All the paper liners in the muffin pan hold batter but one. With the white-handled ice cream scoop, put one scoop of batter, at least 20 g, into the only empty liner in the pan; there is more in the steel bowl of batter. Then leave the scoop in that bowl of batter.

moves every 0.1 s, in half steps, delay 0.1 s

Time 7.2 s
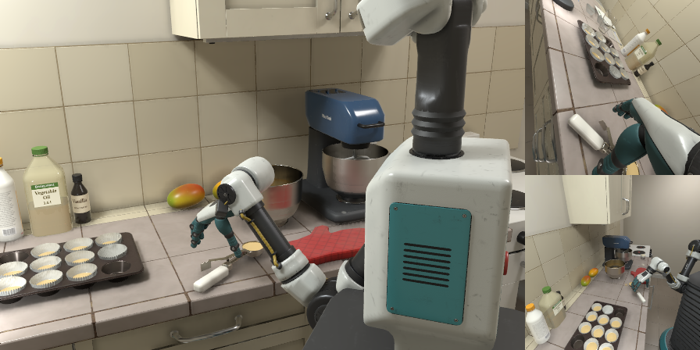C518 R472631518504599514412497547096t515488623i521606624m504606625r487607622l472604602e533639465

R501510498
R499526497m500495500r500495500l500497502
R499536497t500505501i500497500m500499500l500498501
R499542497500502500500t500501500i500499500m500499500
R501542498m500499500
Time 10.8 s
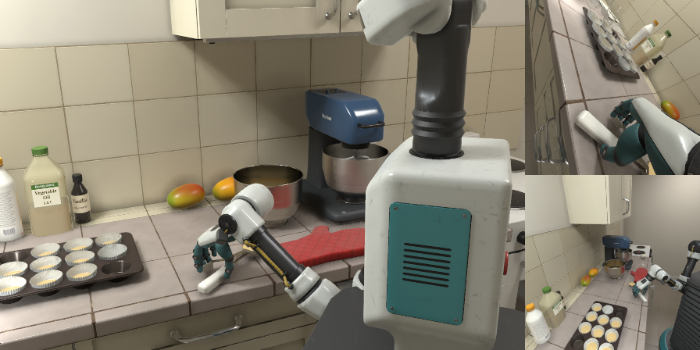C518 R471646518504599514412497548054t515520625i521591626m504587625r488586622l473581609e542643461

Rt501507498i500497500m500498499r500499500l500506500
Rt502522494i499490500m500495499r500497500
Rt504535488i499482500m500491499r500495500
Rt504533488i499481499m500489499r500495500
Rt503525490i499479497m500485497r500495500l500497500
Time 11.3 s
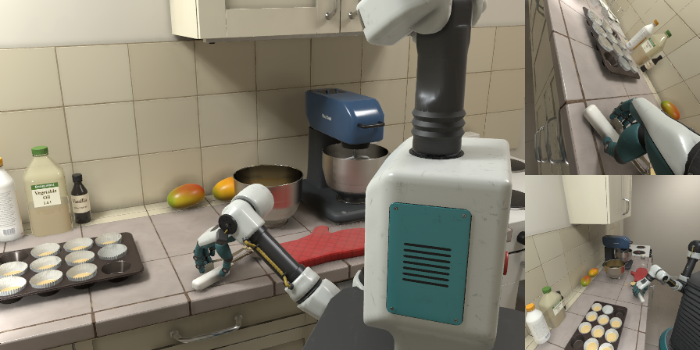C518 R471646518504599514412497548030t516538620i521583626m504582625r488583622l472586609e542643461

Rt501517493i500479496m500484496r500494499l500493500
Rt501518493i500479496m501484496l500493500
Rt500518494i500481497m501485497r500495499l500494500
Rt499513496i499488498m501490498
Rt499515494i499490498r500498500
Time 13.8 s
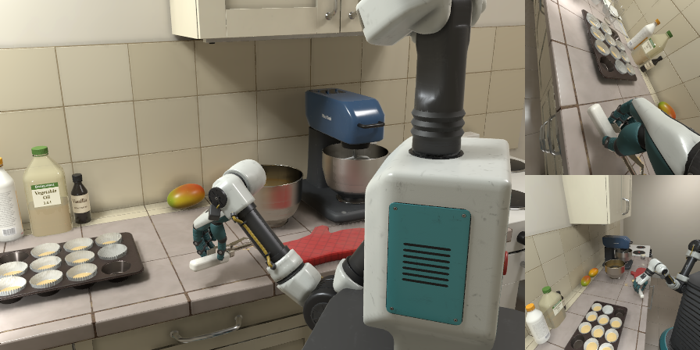C518 R471634518512599511412506548026t516534626i522576628m504574628r486575624l472575610e532638466

R501478498
hold
hold
R502494496
hold
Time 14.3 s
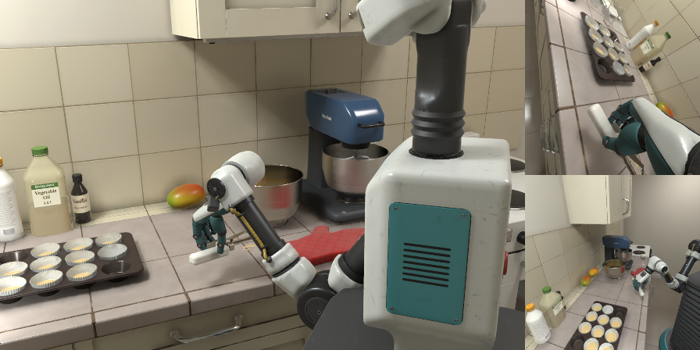C518 R471631518513599511412506548026t516534626i522576628m504574628r486575624l472575610e529636467

hold
hold
hold
hold
hold
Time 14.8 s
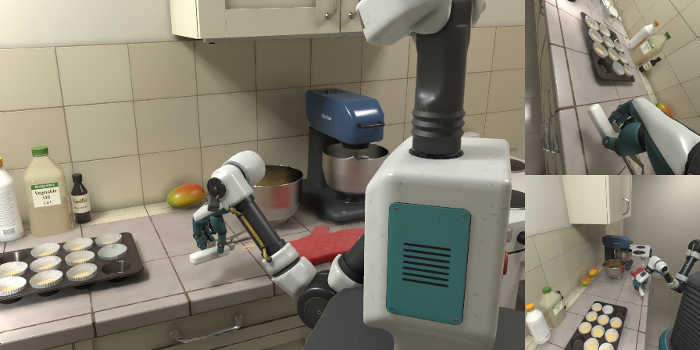C518 R471631518513599511412506548026t516534626i522576628m504574628r486575624l472575610e529636467

hold
hold
hold
hold
hold
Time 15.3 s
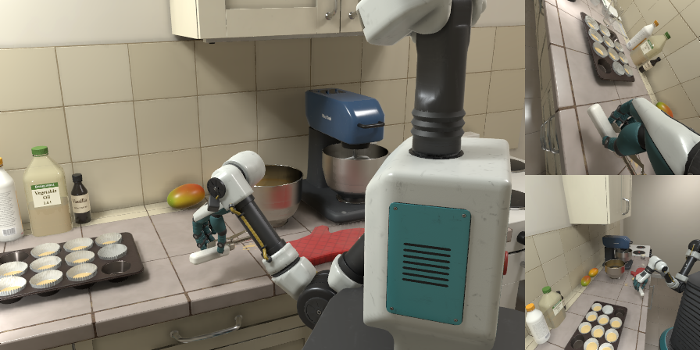C518 R471631518513599511412506548026t516534626i522576628m504574628r486575624l472575610e529636467

hold
hold
R494496495503496499500
R486494488503492499500
R473492482503488499500
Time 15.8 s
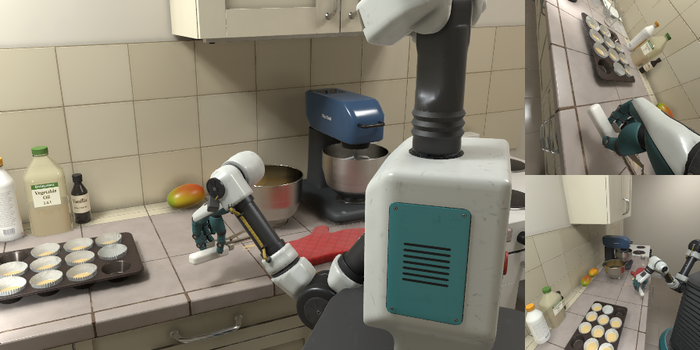C518 R470631518513598512411506546026t516534626i522576628m504574628r486575624l472575610e528636467

R461492475501482498500
R448488466503474499500
R438484463503468499500
R434482461503464499500
R434482463503464499500
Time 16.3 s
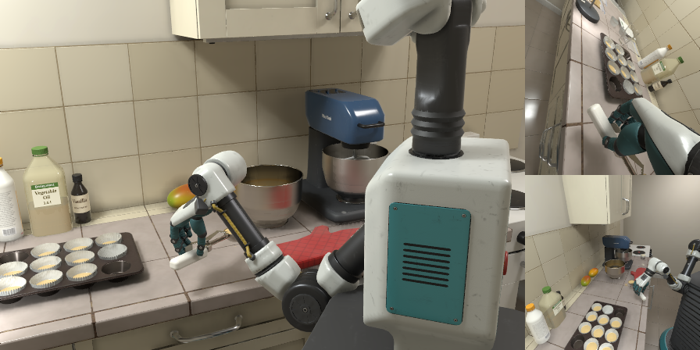C518 R458629511511598515404507527026t516534626i522576628m504574628r486575624l472575610e521632462

R436484467503464499500
R437488469502464501500
R438492472502464501500
R439494475500464500500
R440494478500462500500
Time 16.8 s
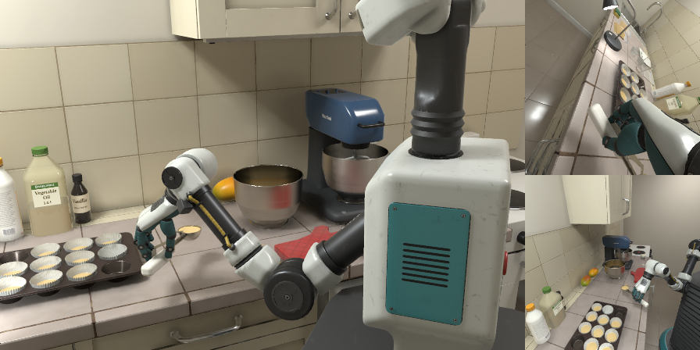C518 R441627504506598519400507495026t516534626i522576628m504574628r486575624l472575610e512624460

R440494480501462503500
R440496485501464503500
R441496487500464500500
R441494492500464500500
R445494494502466501500
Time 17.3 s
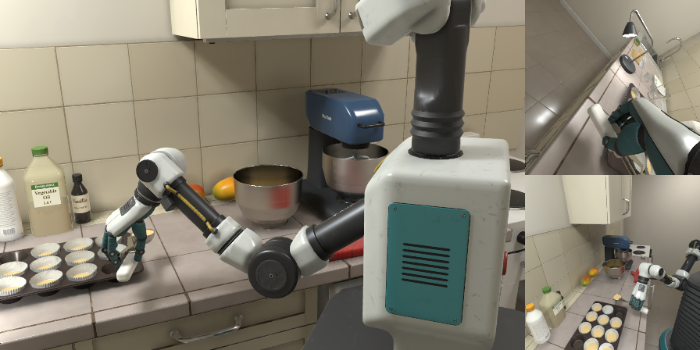C518 R425627501500598520407507463026t516534626i522576628m504574628r486575624l472575610e505616465

R453494496501470503500
R463494497501476503500
R476494499501484503500
R485496499502490501500
hold
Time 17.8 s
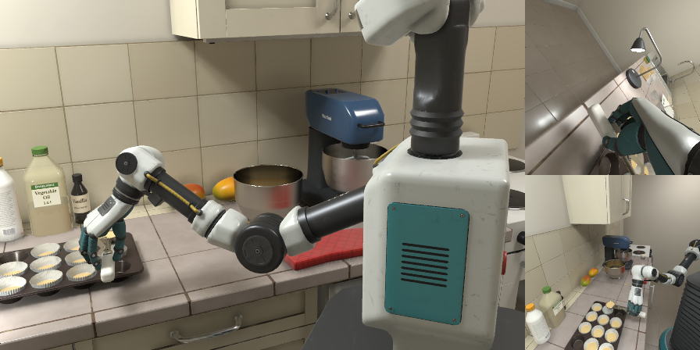C518 R415627500495598519417507445026t516534626i522576628m504574628r486575624l472575610e500606471

hold
R502494496
hold
hold
R500494496499500502500
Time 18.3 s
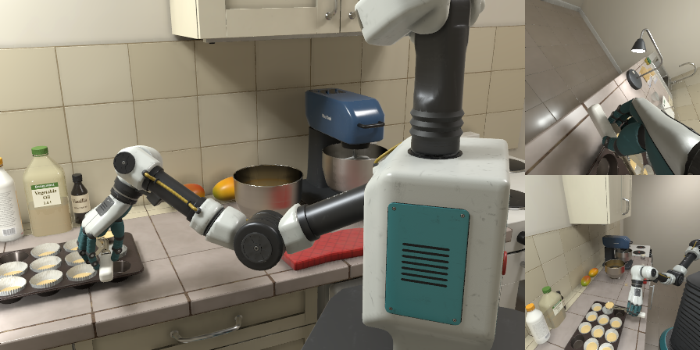C518 R414627501495598519418507444026t516534626i522576628m504574628r486575624l472575610e499604471

R499490497495500504500
R500484500490502506500
R500474504481504510500
R501464507471506517500
R502456513461506523500
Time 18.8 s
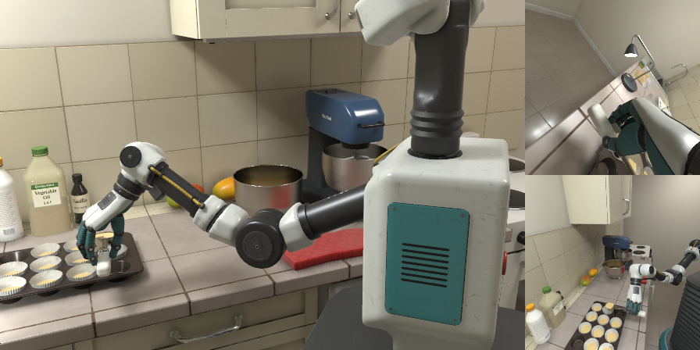C518 R414624501490599510417497445026t516534626i522576628m504574628r486575624l472575610e500605474

R503452515457508527500
R507450522454508528500
R508452524454508528500
R512456529454506528500
R516462531456506529500
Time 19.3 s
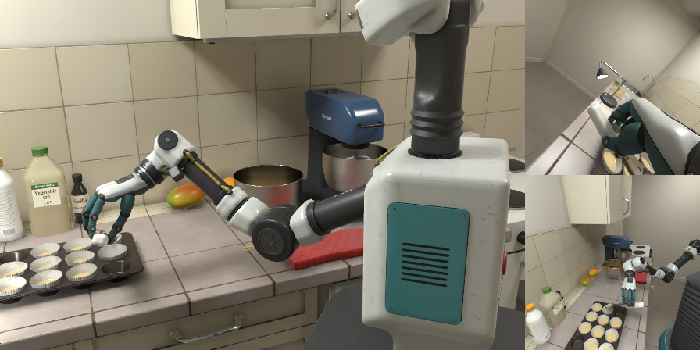C518 R414613505467591474419459459026t517534626i522576628m504574628r486575624l472575610e508608488

R521466533456506529500
R524468535455506531500
R526472536457506531500
R527478539457506531500
R530484538457506531500
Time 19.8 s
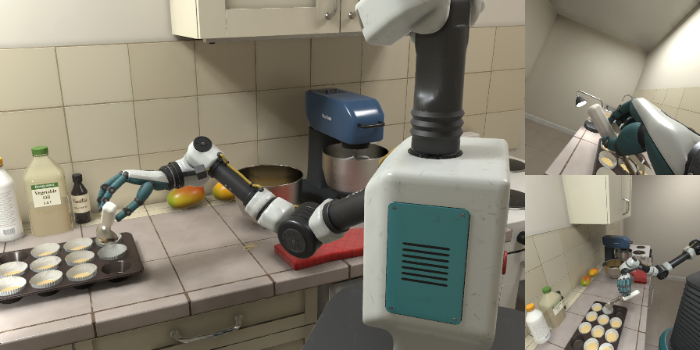C518 R418604514445563445432428485026t517534626i522576628m503574628r486574624l472575610e522614501

R532486539458504532500
R534492538457504534500
R533494535459504535500
R534500534460506533500
R532498530465504532500m500493499
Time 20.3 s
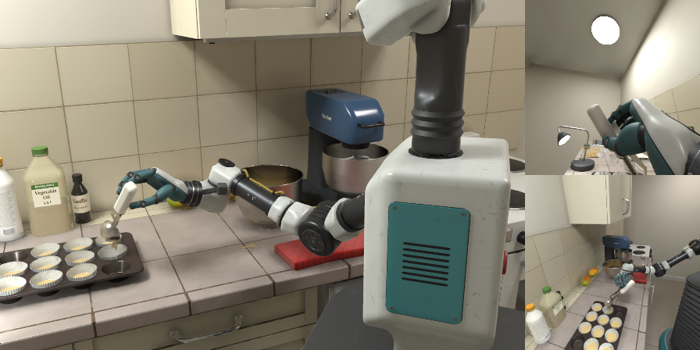C518 R426602524430522432455412517026t517534626i522576628m503574628r486574624l472575610e533616508

R528502524471504525500i500493500m500493500
R523502516477504522500t499515496
R516502508485502515500
R510498503491500509500m500493500
R504494500495500504500i500494500
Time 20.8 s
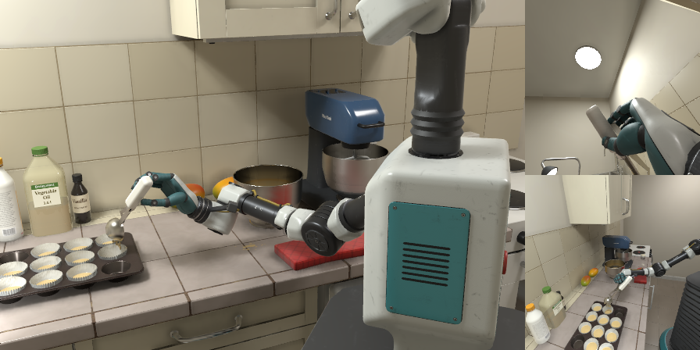C518 R431602530426495433472411537026t517533626i522575628m503573629r486574624l472575610e535617509

R504496497
hold
hold
hold
hold
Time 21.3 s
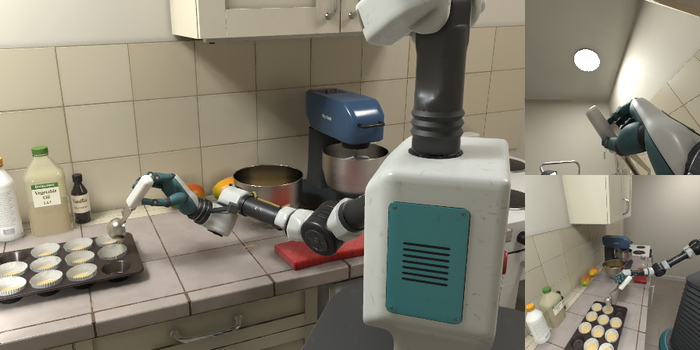C518 R431602530426493433473412539026t517533626i522575629m502573630r486574624l472575610e535617509

hold
hold
hold
hold
hold
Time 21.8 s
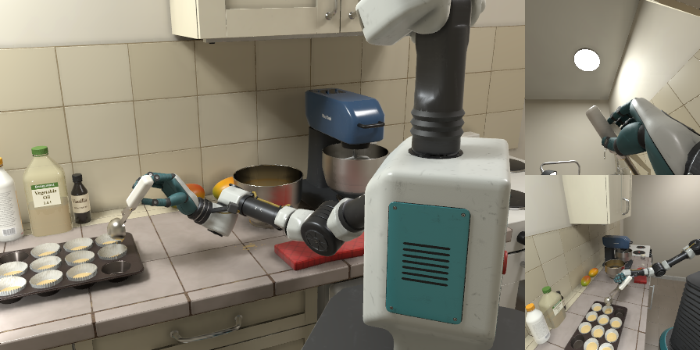C518 R431602530426493433473412538026t517533626i522575629m502573630r486574624l472575610e535616509

hold
hold
hold
hold
hold
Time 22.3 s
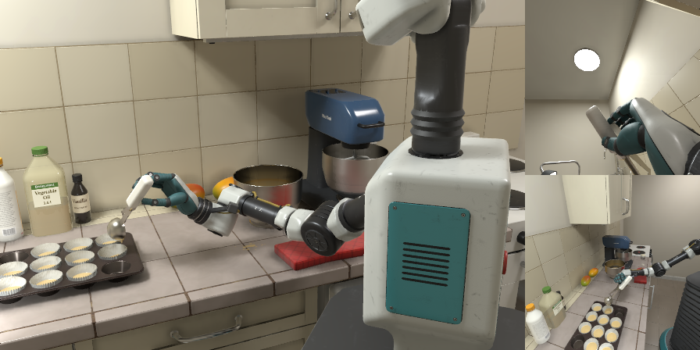C518 R431602530426493433473412538026t517533626i522575629m502573630r486574624l472575610e535616509

hold
R503494495
hold
hold
hold
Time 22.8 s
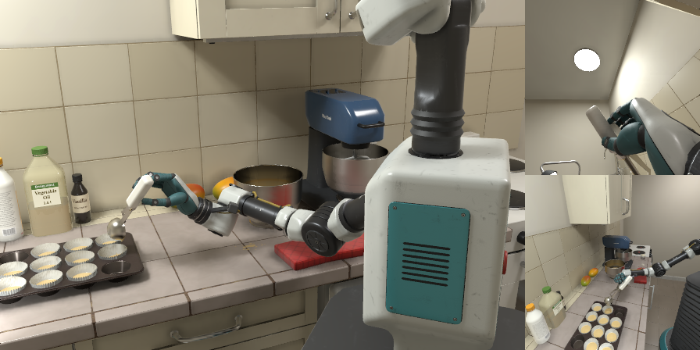C518 R431602530426493433473412538026t517533626i522575629m502573630r486574624l472575610e535617509

hold
hold
hold
hold
hold
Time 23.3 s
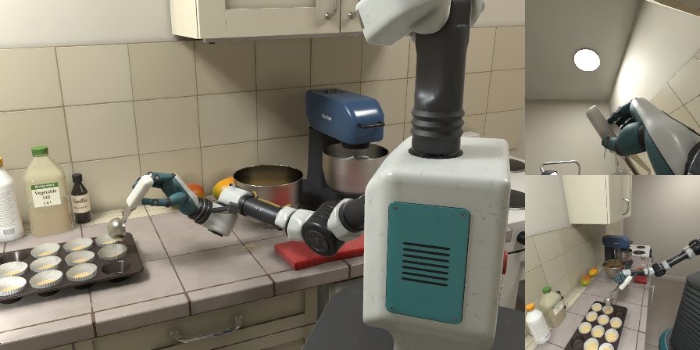C518 R431602530426493433473412538026t517533626i522575629m502573630r486574624l472575610e535617509

hold
hold
hold
hold
hold
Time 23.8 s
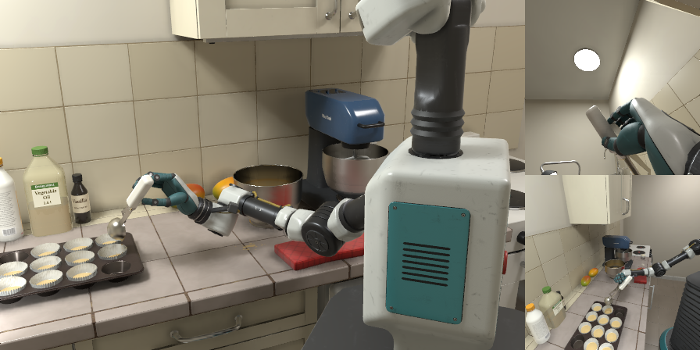C518 R431602530426493433473412538026t517533626i522575629m502573630r486574624l472575610e535617509

hold
hold
hold
hold
hold
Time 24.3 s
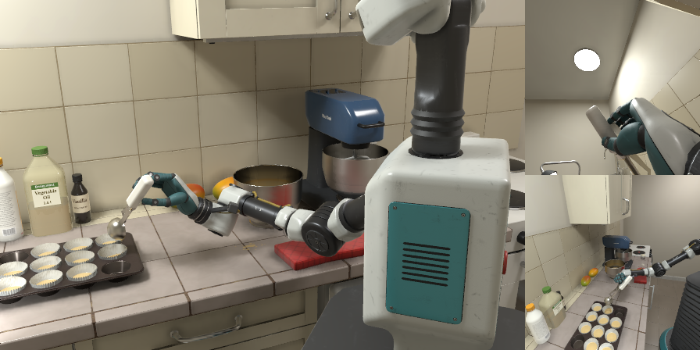C518 R431602530426493433473412538026t517533626i522575629m502573630r486574624l472575610e535617509

hold
hold
hold
hold
R502492501496500500500
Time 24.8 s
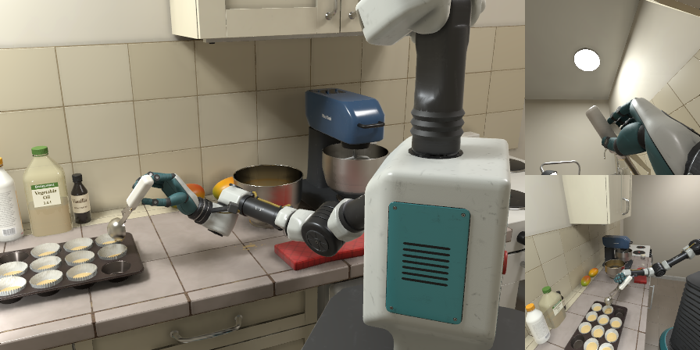C518 R431602530426493433473412538026t517533626i522575629m502573630r486574624l472575610e535617509

R500488509489498499500
R499484520479498498500
R498478530469496495500
R497480537463496494500
R497478541463496494500
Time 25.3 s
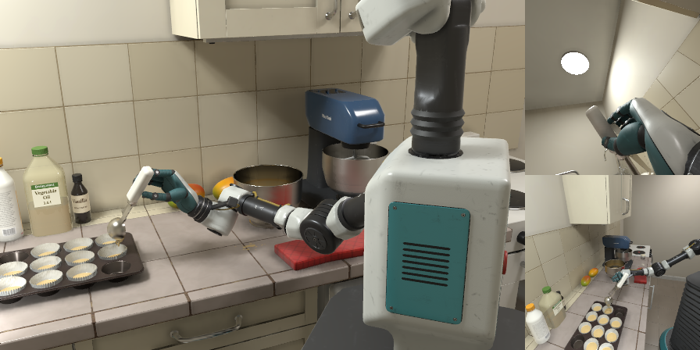C518 R431599535427484434470420552026t517533626i522575629m502573630r486574624l472575610e535616510

R495482540463496494500
R494484542460496495500
R494492542460496495500
R495492540462496496500
R495496536466496496500
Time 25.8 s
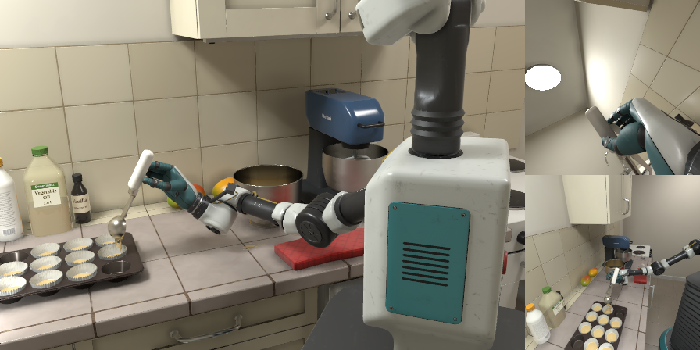C518 R429596547428465440464444575026t517533626i522575629m502574630r486574624l472575610e532612511

R495496531469496495500
R496496521478498495500
R499496511486498497500
R501496503
hold
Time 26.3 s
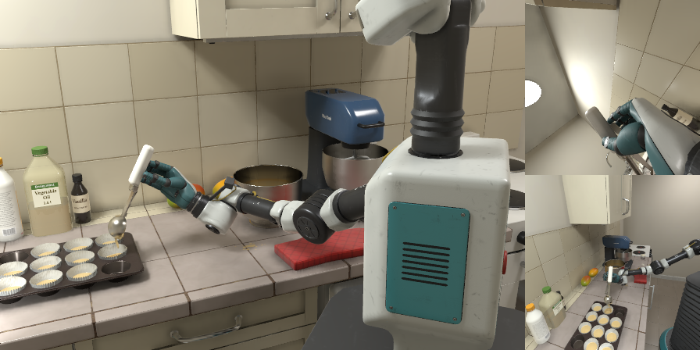C518 R428596554428456446460462583026t516533626i522575629m502574630r486574624l472575610e531610512

hold
hold
hold
hold
hold
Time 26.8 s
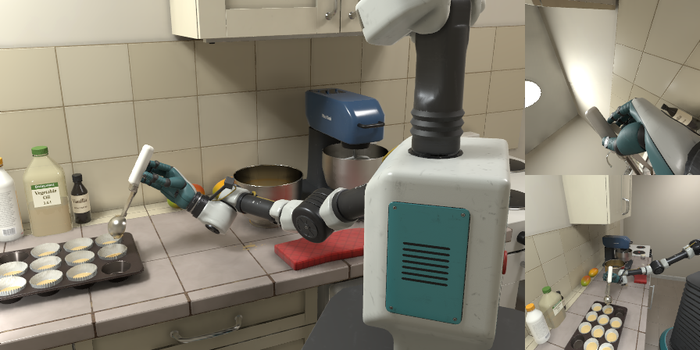C518 R428596554428456446460462583026t516533626i522575629m502574630r486574624l472575610e531610512

hold
hold
hold
hold
hold
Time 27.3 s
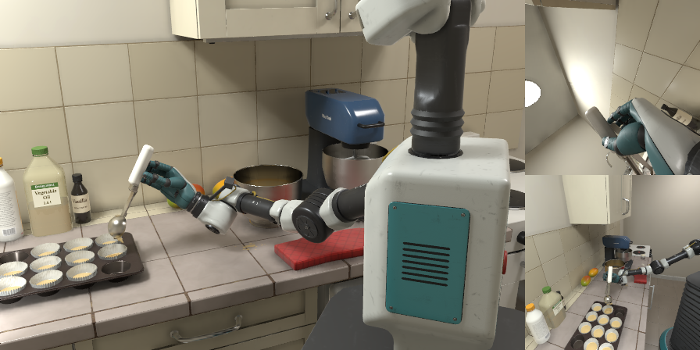C518 R428596554428456446460462583026t516533626i522575629m502574630r486574624l472575610e531610512

hold
hold
hold
hold
hold
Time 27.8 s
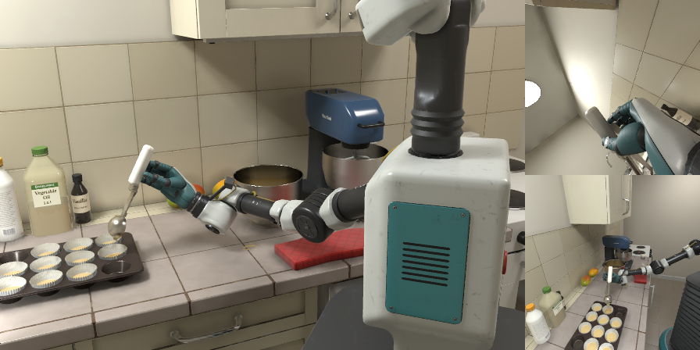C518 R428596554428456446460462583026t516533626i522575629m502574630r486574624l472575610e531610512

hold
hold
hold
hold
hold
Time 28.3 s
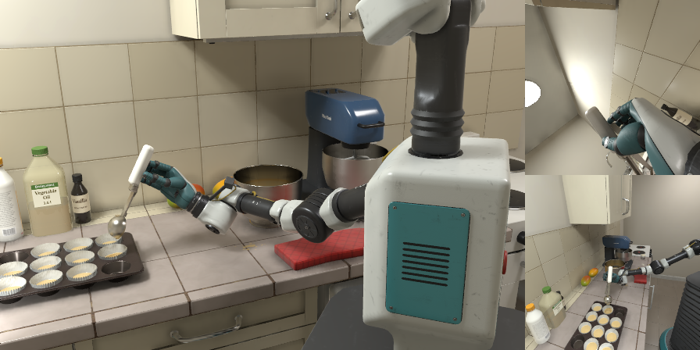C518 R428596554428456446460462583026t516533626i522575629m502574630r486574624l472575610e531610512

hold
hold
hold
hold
hold
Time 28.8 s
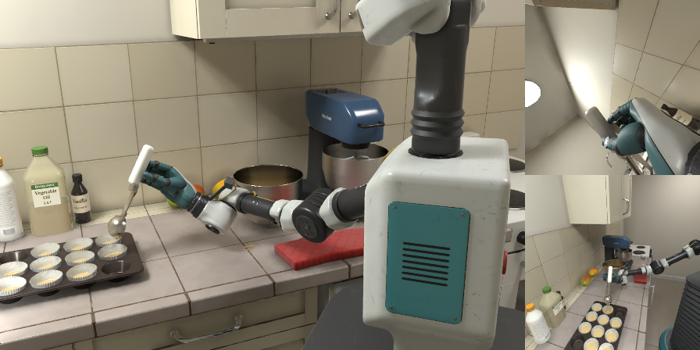C518 R428596554428456446460462583026t516533626i522575629m502574630r486574624l472575610e531610512

hold
hold
hold
hold
R496492491504500497500
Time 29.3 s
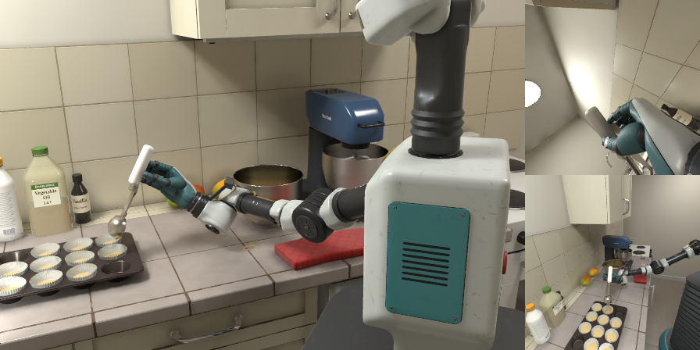C518 R428596554428456446460462583026t516533626i522575629m502574630r486574624l472575610e531610512

R488488485509498491500
R474480475516494481500
R462472464524490472500
R452468457531488467500
R446468452536488462500
